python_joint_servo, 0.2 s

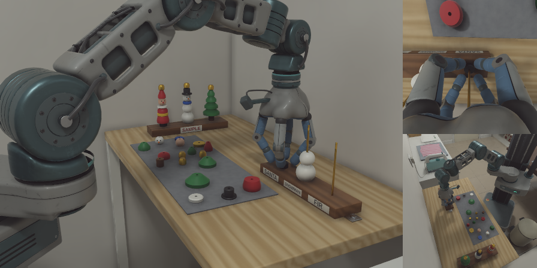R joints 77 -52 49 63 0 68 -30, 556 -368 48, 0 0 -100, 100 10 0, 31, tips 0 -25 157, 25 0 158, 0 25 158, -25 0 158. Torso joints 508. Camera -289 -586 370, 85 43 -30, 44 -90 -2
arm.servo_j([1.336, -0.912, 0.859, 1.097, 0.000, 1.184, -0.519])
arm.gripper.move(0.031)
arm.move_thumb(0.000, -0.025, 0.157)
arm.move_index(0.025, 0.000, 0.158)
arm.move_middle(0.000, 0.025, 0.158)
arm.move_ring(-0.025, 0.000, 0.158)
torso.move(0.508)

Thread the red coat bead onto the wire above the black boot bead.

arm.servo_j([1.319, -0.891, 0.819, 1.082, 0.000, 1.238, -0.523])
arm.move_middle(0.000, 0.024, 0.158)
arm.move_ring(-0.024, 0.000, 0.158)
